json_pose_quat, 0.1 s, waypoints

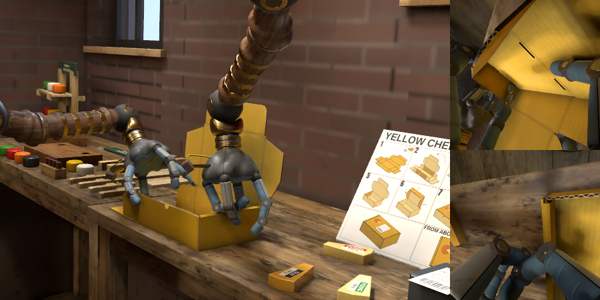R 602 -170 52, -9 -31 -95, 78 57 -26, 43, tips 0 19 153, -26 0 110, 8 82 177, -44 0 179. L 613 128 65, 2 -78 -63, -1 63 -78, 92, tips 0 64 177, 94 -2 180, 0 -47 179, -104 -4 178. Base. Camera -274 -1224 452, 61 77 -16, 79 -62 4
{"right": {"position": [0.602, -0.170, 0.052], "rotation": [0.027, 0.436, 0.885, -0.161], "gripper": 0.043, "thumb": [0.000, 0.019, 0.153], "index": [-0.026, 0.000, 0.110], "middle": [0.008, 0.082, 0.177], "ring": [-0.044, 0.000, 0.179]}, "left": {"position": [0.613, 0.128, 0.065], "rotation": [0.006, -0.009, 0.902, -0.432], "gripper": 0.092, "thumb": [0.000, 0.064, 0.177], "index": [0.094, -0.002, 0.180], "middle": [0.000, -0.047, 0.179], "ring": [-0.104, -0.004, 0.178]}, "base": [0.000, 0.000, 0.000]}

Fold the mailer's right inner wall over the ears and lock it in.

{"right": {"position": [0.600, -0.179, 0.040], "rotation": [0.032, 0.439, 0.880, -0.177], "gripper": 0.029, "thumb": [0.001, 0.025, 0.147], "index": [-0.025, 0.000, 0.114], "middle": [0.002, 0.077, 0.178], "ring": [-0.045, 0.000, 0.179]}, "left": {"position": [0.611, 0.128, 0.058], "rotation": [0.002, -0.012, 0.899, -0.437], "gripper": 0.121, "thumb": [0.000, 0.092, 0.178], "index": [0.091, -0.003, 0.181], "middle": [0.000, -0.047, 0.178], "ring": [-0.101, -0.005, 0.179]}}
